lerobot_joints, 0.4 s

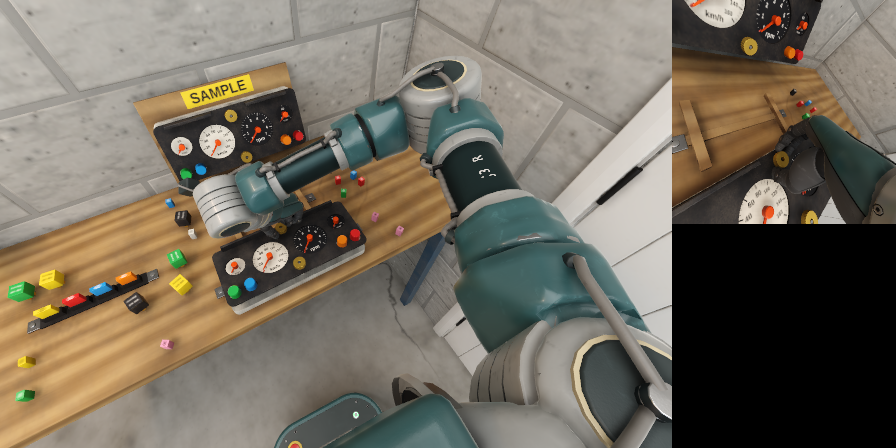R joints 87 27 -108 111 56 -101 138, 493 -77 68, -1 0 -100, 62 -79 0, 22, tips 14 29 125, 24 65 126, 6 66 126, -10 43 56, -22 42 51. Torso joints 732. Base. Camera 119 -33 592, 51 -24 -82, -43 -90 0
{"j1.pos": 87.3, "j2.pos": 27.2, "j3.pos": -108.0, "j4.pos": 110.7, "j5.pos": 56.4, "j6.pos": -101.0, "j7.pos": 138.5, "grip.pos": 23, "thumb_x.pos": 14.0, "thumb_y.pos": 28.6, "thumb_z.pos": 124.6, "index_x.pos": 24.4, "index_y.pos": 64.8, "index_z.pos": 125.9, "middle_x.pos": 6.1, "middle_y.pos": 66.1, "middle_z.pos": 126.2, "ring_x.pos": -10.0, "ring_y.pos": 43.2, "ring_z.pos": 55.9, "little_x.pos": -22.0, "little_y.pos": 42.2, "little_z.pos": 50.7, "t1.pos": 732.0, "forward.pos": 0.0, "left.pos": 0.0, "turn_left.pos": 0.0}

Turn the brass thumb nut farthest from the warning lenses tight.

{"j1.pos": 93.0, "j2.pos": 41.1, "j3.pos": -117.0, "j4.pos": 122.0, "j5.pos": 38.6, "j6.pos": -69.9, "j7.pos": 100.3, "grip.pos": 31, "thumb_x.pos": 14.0, "thumb_y.pos": 24.6, "thumb_z.pos": 124.6, "index_x.pos": 23.3, "index_y.pos": 69.4, "index_z.pos": 124.9, "middle_x.pos": 6.1, "middle_y.pos": 69.7, "middle_z.pos": 125.1, "ring_x.pos": -9.9, "ring_y.pos": 41.9, "ring_z.pos": 60.4, "little_x.pos": -21.1, "little_y.pos": 39.9, "little_z.pos": 57.0, "t1.pos": 733.9, "forward.pos": 0.1, "left.pos": -0.1, "turn_left.pos": 0.0}
